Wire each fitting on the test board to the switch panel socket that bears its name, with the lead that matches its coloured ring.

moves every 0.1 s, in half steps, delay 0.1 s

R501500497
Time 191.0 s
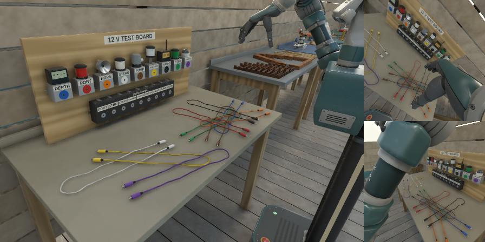C528 R569532487500600500415500553096t515488623i521606624m504606625r487607622l472604602e635497542

R501496497
R500488496e500488500
R500476496e498474501
R500464496e498462501
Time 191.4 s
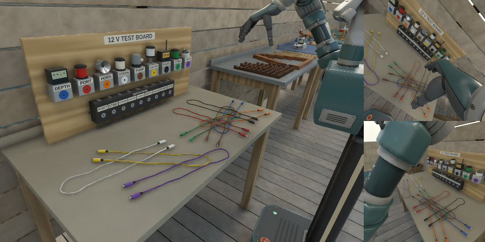C528 R569530487500600500415500553096t515488623i521606624m504606625r487607622l472604602e636496542

R501454497e500458500
R501444497e501456497
R500448496e499458498
R500456496e498458501
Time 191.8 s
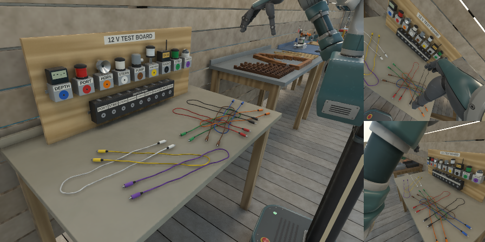C528 R569520487500600500415500553096t515488623i521606624m504606625r487607622l472604602e636487542

R500460496e499458503
R501458497e501458502
R501456497e500458500
R501456497e500458500
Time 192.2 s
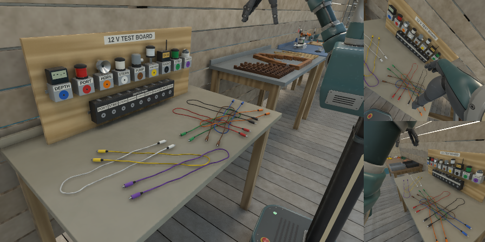C528 R569511487500600500415500553096t515488623i521606624m504606625r487607622l472604602e636478542

R500460496e498458501
R500458496e498458501
R500458496e498458501
R500458496e500458500
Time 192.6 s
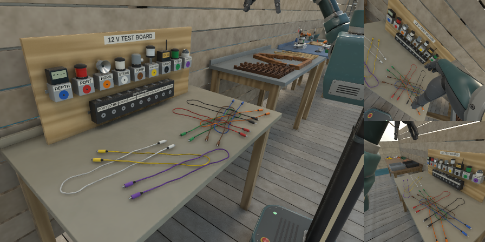C528 R569502487500600500415500553096t515488623i521606624m504606625r487607622l472604602e636469542

R501458497e500458500
R501458497e499458503
R501460497e499458503
R500466496e499460503
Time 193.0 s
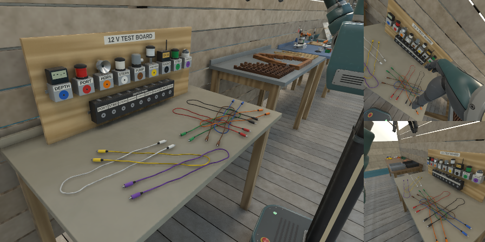C528 R569493487500600500415500553096t515488623i521606624m504606625r487607622l472604602e636460542

R500476496e499470503
hold
hold
hold
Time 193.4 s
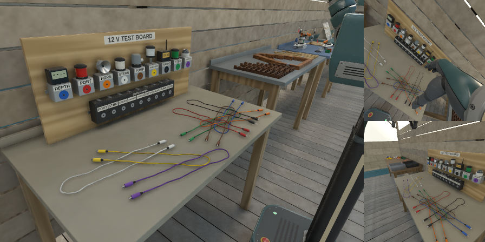C528 R569489487500600500415500553096t515488623i521606624m504606625r487607622l472604602e636454542

hold
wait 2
Ri499500500m500495500r500499500
Ri497500500m500471496r500482501l500495503
Ri495500500m501447477r501452490l503467506
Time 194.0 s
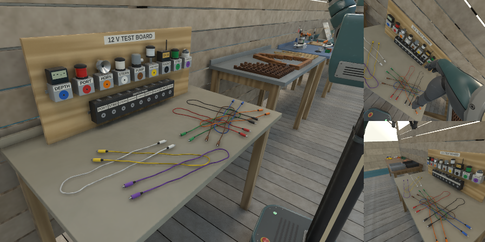C528 R569489487500600500415500553096t515488623i521606624m504605625r487606622l472604602e636454542

Rm502448460r502438461l507440489
Ri497500500m502470456r502458450l507444460
Rr501484463l502472455
Rm500499489r501498481l501495473
